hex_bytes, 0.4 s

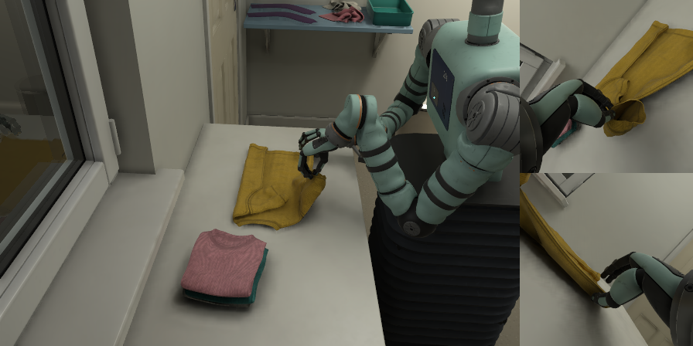R 147 709 1118, -69 72 6, -72 -70 6, 30, tips 12 18 104, 18 60 105, 3 61 105. L 139 639 902, 5 100 -1, 100 -5 -8, 0, tips 13 -37 102, 18 -48 104, 3 -46 103. Base. Camera 1542, 1 58 82, 100 -1 0

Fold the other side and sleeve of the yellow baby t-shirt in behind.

7E97E8839A49801803B138028257FA8007E67FA8007C67FF800800800800800800FFF800800800800800800800800800800800800
